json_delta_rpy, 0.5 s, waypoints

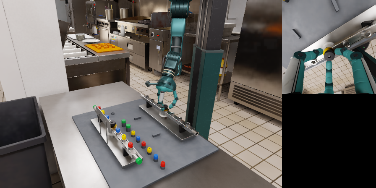R 206 350 103, 0 0 -100, -57 -82 0, 38, tips 0 -27 152, 24 14 153, -23 13 153. Base. Camera 396 1237 571, -7 -91 -41, -100 7 0

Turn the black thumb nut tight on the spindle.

{"arm": {"position": {"x": -0.4, "y": -1.2, "z": 1.1}, "grip": 0.25, "index": {"index_x": -0.9, "index_y": 0.1, "index_z": -0.2}, "middle": {"middle_x": 0.9, "middle_y": -0.2, "middle_z": -0.5}}}
